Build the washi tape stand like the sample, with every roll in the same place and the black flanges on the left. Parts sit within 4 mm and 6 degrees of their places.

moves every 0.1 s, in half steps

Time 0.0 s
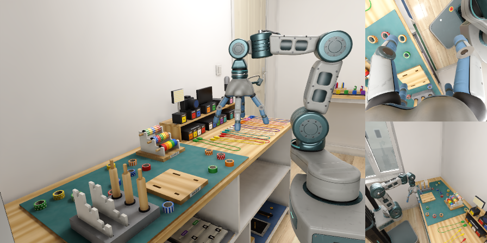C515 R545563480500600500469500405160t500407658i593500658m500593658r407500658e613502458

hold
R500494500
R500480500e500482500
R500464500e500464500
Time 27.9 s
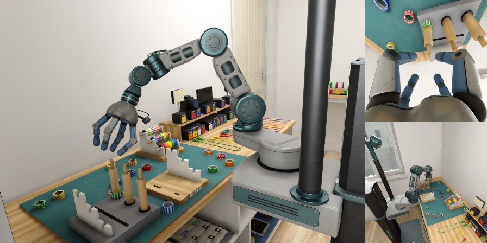C515 R427569447457582463500459409066t500457657i543500657m500542657r457500658e522491480

R537498591503534489500
R537500600503536489500
R536500598503536489500e542496521
R536500598503536489500
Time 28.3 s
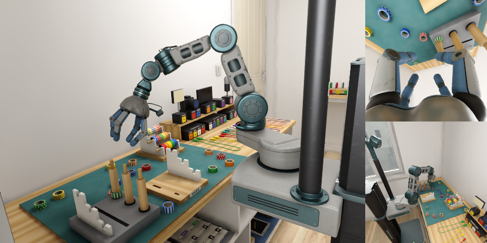C515 R436569470456587477471462412066t500457657i543500657m500542657r457500658e532489484

R537500597503536489500
R536500596505534487500
R535500597505536487500
R536502598505536487500
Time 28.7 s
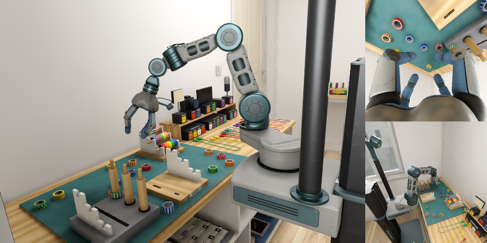C515 R444569491459591490446467422066t500457657i543500657m500542657r458500658e538488487

R536504598504536490500
R536506598504536490500
R536510598505536487500
R536514598505536487500
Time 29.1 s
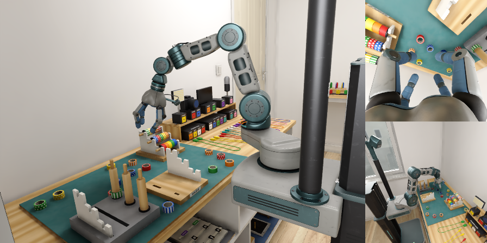C515 R452570512466594503425474439066t500457657i543500657m500542657r458500658e540488490

R533518598503536489500
R536522598503536489500
R535524597505536487500
R535528594505534487500
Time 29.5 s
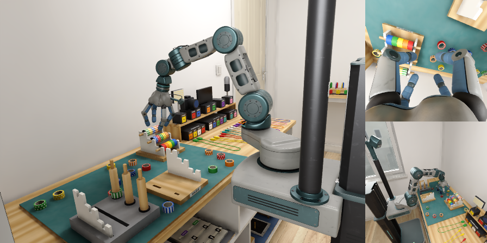C515 R460575534476596512410483460066t500457657i543500657m500542657r458500658e537490494

R532530594504534490500
R533534596504536490500
R533534593506536489500
R532534591506536489500
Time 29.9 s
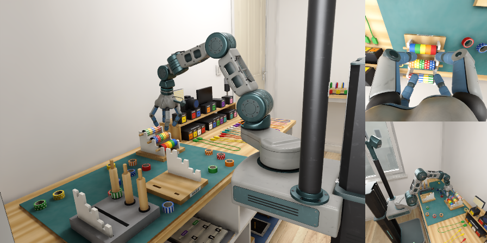C515 R467582554488597519402491484066t500457657i543500657m500542657r458500658e530494502

R530534590506536489500e464540543
R530536593505536487500
R532536594503536489500
R530536593504536490500
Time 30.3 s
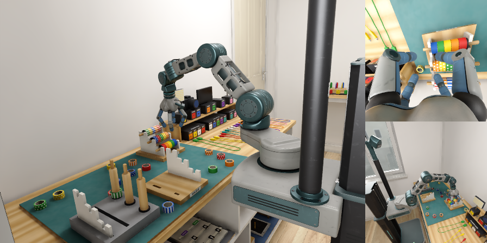C515 R475589574502597522401499511066t500457657i543500657m500542657r458500658e522504512

R530536593506534489500
R530534590506532489500
R524530577504528490500
R517522556504520493500
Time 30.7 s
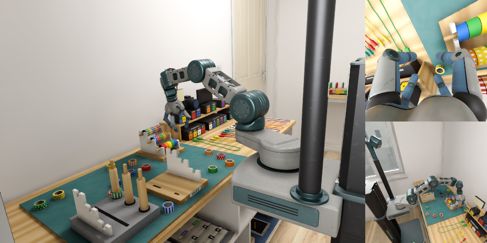C515 R482596592515596522406506534066t500457657i543500657m500542657r458500658e512520522

R508512531504512496500
R503504511
hold
R500500500
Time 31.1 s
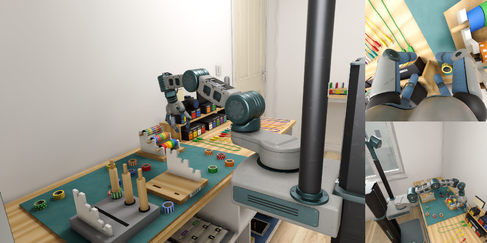C515 R483598596517596523408507539066t500457657i543500657m500542657r458500658e507527523

hold
hold
hold
hold
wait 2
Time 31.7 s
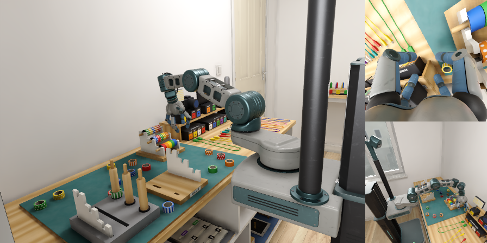C515 R483598596518596523408507539066t500457657i543500657m500542657r458500658e507527523

hold
R497498500
hold
hold
R503500500
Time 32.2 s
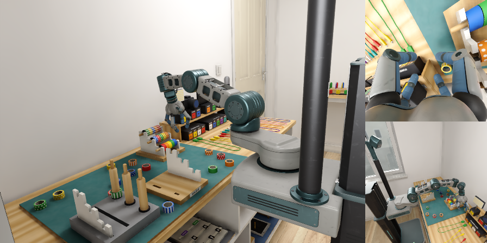C515 R483598596518596523408507539066t500457657i543500657m500542657r458500658e506528523

Rt500508500i492500500m500511500r509500500
Rt500509504i493500502m500518501r507500502
Rt500509504i493500502m500518501r507500502
Rt500510503i493500502m500513501r507500502
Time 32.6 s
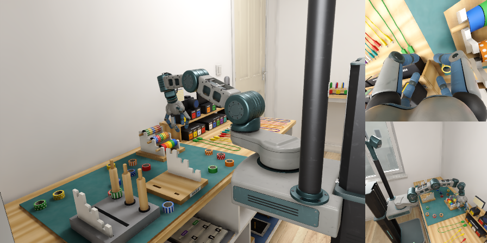C515 R483598596518596523408507539072t500465660i537500659m500556658r464500659e507527523

Rt500513501i493500502m500509501r507500502
Rt500516498i493500501m500507501r507500501
Rt500518496i493500501m500507501r507500501
Ri493500501m500506501r508500501
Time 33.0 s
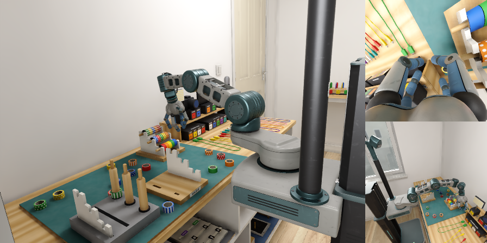C515 R483598596518596523408507539064t500483660i529500660m500566659r472500661e507527523

Rt500508498i493500501m500506501r509500500
Ri491500499m500506500r510500498
Ri489500498m500507500r512500497
Ri488500497m500507500r511500497
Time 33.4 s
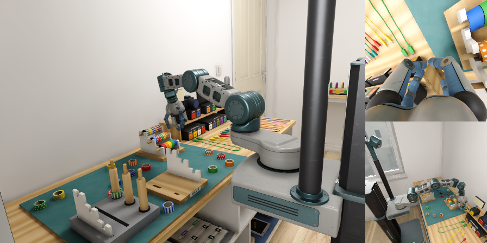C515 R483598596518596523408507539064t500490658i519500660m500573660r483500660e507527523

Ri490500497m500506500
R500502500m500506500
R494516503m500506500
R489532505m500506500
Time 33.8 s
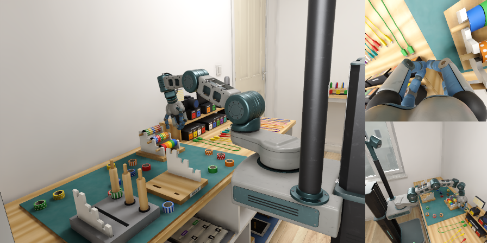C515 R483598596518596523408507539071t500490658i513500659m500580660r487500659e506528523

R480554508m500506499e474556505
R480566508m500507499e473568504
R484564507m500507498e486546500
R493550504m500507498e496524504
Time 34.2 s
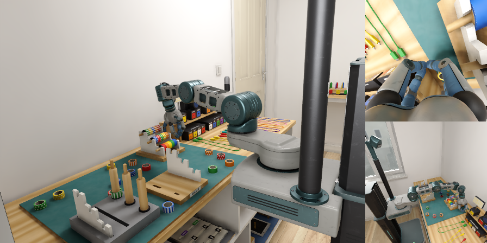C515 R479611598518596523408508539080t500490658i513500659m500589659r487500659e502539524

R497536503e500520506
R498528504e498520504
R509520497i496500498m500501500e504474502
R522516485i493500497m500497502r505500497
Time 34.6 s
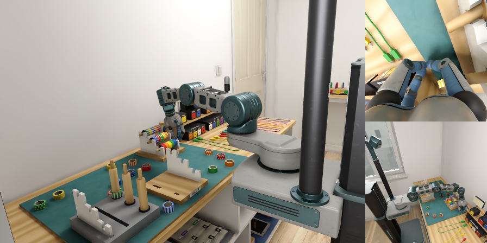C515 R478617599516596524408506539090t500490658i513500659m500599655r488500659e502540524

R537508473i490500496m500489505r507500496
R543504464i494500498m500485506r505500497
R548506463i497500499m500481508r503500499
R549508462
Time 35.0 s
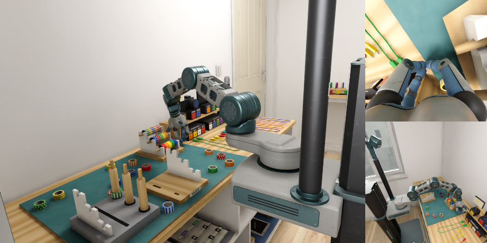C515 R485617593515596525408504539092t500490658i512500659m500601654r488500659e507523522

R550508460
R550508460
R550508460i497500498r503500498
R550508463
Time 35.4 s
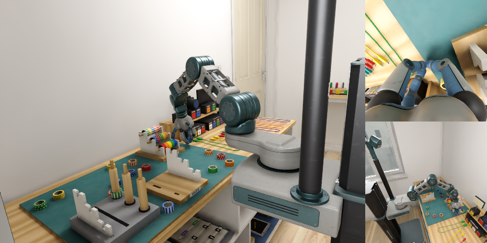C515 R494617586514596526408503540091t500490658i512500659m500600655r487500659e512513518

R550508463
R550508463
R546506464
R540506470495500491500i497500499
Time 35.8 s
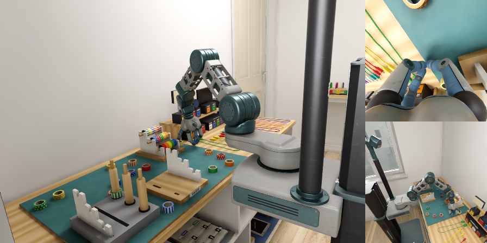C515 R503617579514596525408503540091t500490658i513500659m500600655r487500659e517507515

R526502481
R510496493
R500482500m500485506
R500466500m500487505
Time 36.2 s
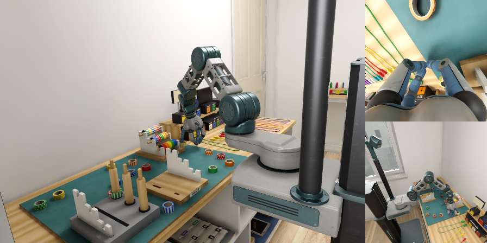C515 R505615577516596524408505540081t500490658i513500659m500590659r487500659e518505514

R500458500m500492503
R500464500m500496501
R500480500
R500492500
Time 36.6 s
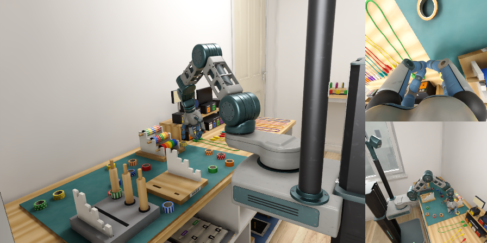C515 R506608577518596523408507539073t500490658i513500659m500582662r487500659e519502511

hold
hold
R499498499t500498500i499500499m500493502r501500499
R500484500497496503500t500471502i523500499m500455496r477500499
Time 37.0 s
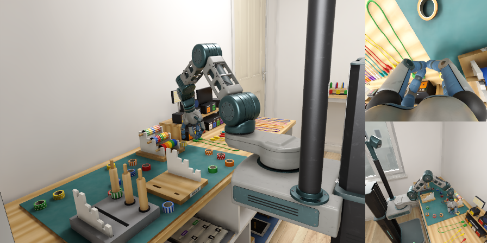C515 R505607577518596523408507539071t500489658i513500659m500578663r486500659e518502511

R500466500494492503500t500474500
R503442503490490504500t500480499m500465494r480500499
R501426501489486505500i509500499
R500426503489486505500
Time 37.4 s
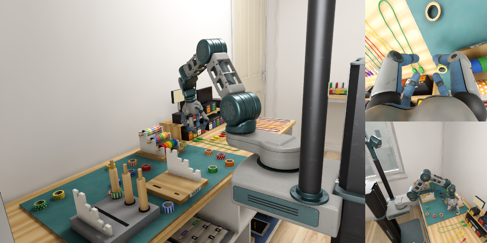C515 R506595577513598518405507530054t500464658i535500658m500537658r465500658e523498509

R494438506489486505500
R478466515489486505500
R464496523490486507500
R450530529487486507500
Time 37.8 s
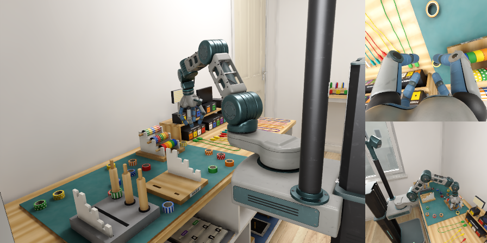C515 R500589581507599511402505520054t500464658i536500658m500536658r464500658e525499511

R444554531487484507500
R444564531486482508500
R448560530488482508500
R461546523491488505500
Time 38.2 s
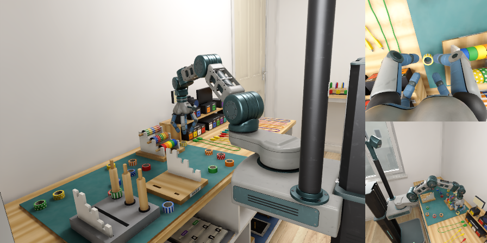C515 R489602587502600502400502507054t500464658i536500658m500536658r464500658e520513524

R473532515494492506500
R487516507
hold
hold
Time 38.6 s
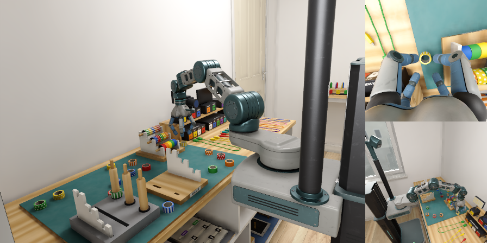C515 R486605588500600500400500505054t500464658i536500658m500536658r464500658e519519527

hold
hold
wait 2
R500516503
R501534504
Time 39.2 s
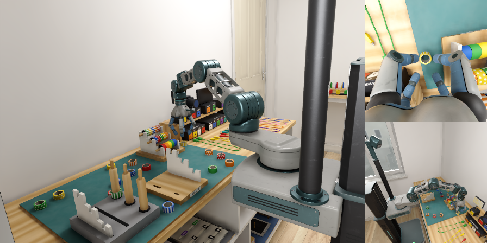C515 R486606588500600500400500505054t500464658i536500658m500536658r464500658e519519528

R501552504
R501560501
R500552500
R500538500
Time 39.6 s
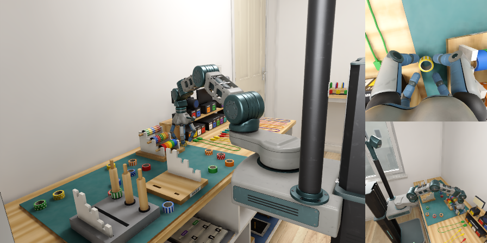C515 R486617589500600500400500505054t500464658i536500658m500536658r464500658e518524530

R500520500
hold
hold
hold
Rt500511500i494500500m500494500r511500500
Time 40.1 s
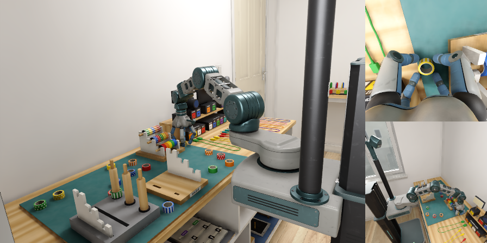C515 R486620589500600500400500505054t500464658i536500658m500536658r464500658e518525530

hold
Rt500506500i494500500m500494500r506500500
Rt500503500i494500500m500494500r504500500
Ri498500499m500498499r502500499
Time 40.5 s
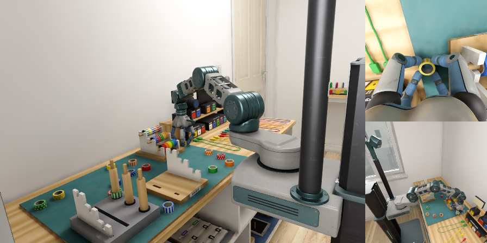C515 R486620589500600500400500505038t500473658i530500658m500530658r473500658e518525530

Rt500505498i494500497m500494497r507500497
Rt500508497i490500496m500490496r511500496
Rt500506497i491500496m500491496r509500496
R500490500i492500497m500492497
